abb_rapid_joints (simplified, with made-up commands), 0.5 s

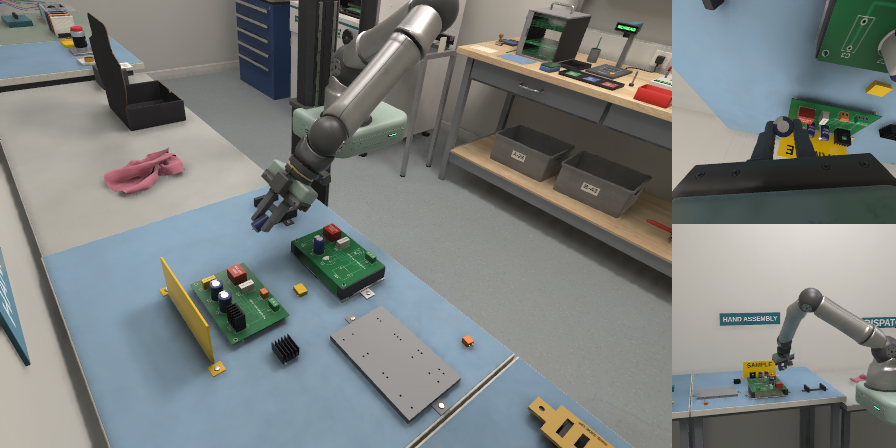R joints 5 54 -55 109 28 14 14, 356 -492 954, -13 -62 -77, 96 12 -25, 23. Torso joints 580. Base. Camera 989 -850 1485, -60 54 -59, 62 78 7
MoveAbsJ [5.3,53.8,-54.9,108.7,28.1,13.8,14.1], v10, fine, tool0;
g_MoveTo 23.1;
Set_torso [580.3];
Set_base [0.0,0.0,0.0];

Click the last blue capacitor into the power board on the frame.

MoveAbsJ [15.9,56.2,-46.0,78.5,17.6,65.1,-0.9], v300, fine, tool0;
g_MoveTo 0.0;
Set_base [0.2,0.0,0.0];
